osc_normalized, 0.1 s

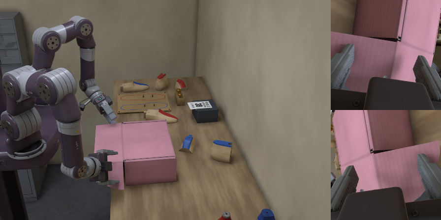R 354 -193 125, 51 66 -55, 1 -64 -76, 94. L 347 172 116, 52 -65 -55, 0 -65 76, 94. Base. Camera 421 -1293 949, 10 88 -47, 99 -11 0

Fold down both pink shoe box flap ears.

[-0.004, 0.016, -0.022, 0.000, 0.000, 0.000, -1.00, 0.000, 0.000, 0.000, 0.000, 0.000, 0.000, -1.00, 0.000, 0.000, 0.000]
